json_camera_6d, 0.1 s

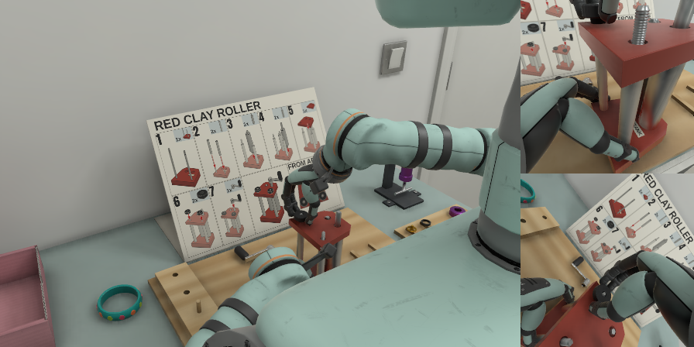R 72 73 819, 1 88 47, -64 -36 68, 27, tips 12 20 104, 18 59 105, 3 60 105. L 90 191 859, 59 49 64, 51 39 -76, 76, tips 15 6 104, 19 -82 107, 5 -84 107. Base. Camera 614, 0 -88 -48
{"right": {"position": [0.072, 0.073, 0.819], "rotation": [-0.770, 0.308, -0.558, -0.637, -0.359, 0.682], "gripper": 0.027, "thumb": [0.012, 0.020, 0.104], "index": [0.018, 0.059, 0.105], "middle": [0.003, 0.060, 0.105]}, "left": {"position": [0.090, 0.191, 0.859], "rotation": [0.624, -0.782, 0.019, 0.513, 0.391, -0.765], "gripper": 0.076, "thumb": [0.015, 0.006, 0.104], "index": [0.019, -0.082, 0.107], "middle": [0.005, -0.084, 0.107]}, "base": [0.000, 0.000, 0.000]}

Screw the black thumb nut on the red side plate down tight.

{"right": {"position": [0.073, 0.073, 0.820], "rotation": [-0.389, 0.441, -0.809, -0.921, -0.176, 0.347], "gripper": 0.031, "thumb": [0.012, 0.018, 0.104], "index": [0.018, 0.061, 0.105], "middle": [0.003, 0.062, 0.105]}, "left": {"position": [0.088, 0.193, 0.861], "rotation": [0.634, -0.773, 0.021, 0.518, 0.405, -0.754], "gripper": 0.061, "thumb": [0.008, -0.040, 0.100], "index": [0.018, -0.063, 0.109], "middle": [0.005, -0.068, 0.106]}, "base": [0.000, 0.000, 0.000]}
